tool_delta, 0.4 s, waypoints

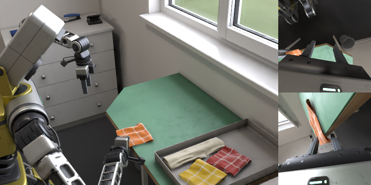R -94 873 1074, 15 38 91, -7 93 -37, 40. L -275 726 1313, 0 100 0, 7 0 100, 60. Base. Camera 875, -3 50 86, 100 5 0

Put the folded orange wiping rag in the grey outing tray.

R500494493500500500490 L500500500
